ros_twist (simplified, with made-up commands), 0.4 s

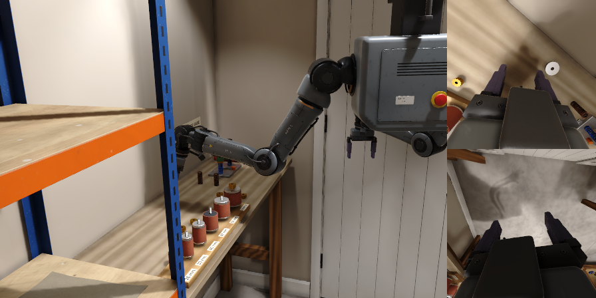R 535 8 105, 0 0 -100, 0 -100 0, 94. L 204 806 93, -5 28 -96, 99 17 -1, 63. Base. Camera -1302 432 668, 96 10 -27, 10 -99 -4

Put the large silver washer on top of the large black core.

right_twist: {linear: {x: 0.000, y: 0.000, z: 0.000}, angular: {x: 0.00, y: 0.00, z: 0.00}}
right_gripper: {position: 0.094}
left_twist: {linear: {x: 0.212, y: 0.063, z: -0.019}, angular: {x: 0.01, y: 0.00, z: -0.60}}
left_gripper: {position: 0.063}
cmd_vel: {linear: {x: 0.000, y: 0.000}, angular: {z: 0.000}}
